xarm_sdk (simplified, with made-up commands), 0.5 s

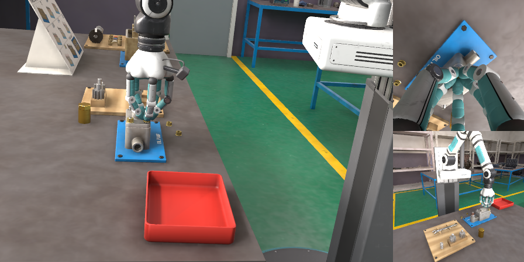R 529 194 95, 0 0 -100, 100 5 0, 5, tips 0 -11 146, 10 -3 146, 6 9 146, -7 8 146, -11 -5 147. Camera 346 1198 441, 6 -94 -35, -99 -10 9
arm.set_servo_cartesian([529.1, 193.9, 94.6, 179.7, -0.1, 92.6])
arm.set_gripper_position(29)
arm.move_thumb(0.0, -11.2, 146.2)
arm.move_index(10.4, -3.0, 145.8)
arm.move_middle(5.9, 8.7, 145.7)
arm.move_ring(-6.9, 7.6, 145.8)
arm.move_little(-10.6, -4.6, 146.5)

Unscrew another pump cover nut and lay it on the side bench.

arm.set_servo_cartesian([528.5, 194.2, 91.7, 179.8, -0.1, 152.4])
arm.set_gripper_position(0)
arm.move_thumb(0.0, -6.5, 144.0)
arm.move_index(4.0, -1.4, 142.1)
arm.move_middle(2.4, 3.7, 142.6)
arm.move_ring(-2.0, 2.8, 141.9)
arm.move_little(-3.5, -1.2, 142.3)
